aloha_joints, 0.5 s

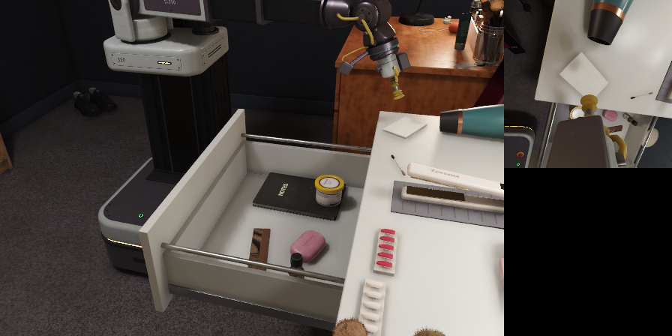R joints -69 93 150 150 0 -66 -55, 356 809 270, 16 41 -90, 80 48 36, 40. Torso joints 509. Camera 1360 806 687, -80 -28 -53, -31 95 -4
[-1.210, 1.615, 0.150, 0.150, -0.003, -1.157, -0.958, 1.00, 0.509]

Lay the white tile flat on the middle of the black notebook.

[-1.207, 1.599, 0.174, 0.174, 0.003, -1.353, -0.960, 1.00, 0.509]
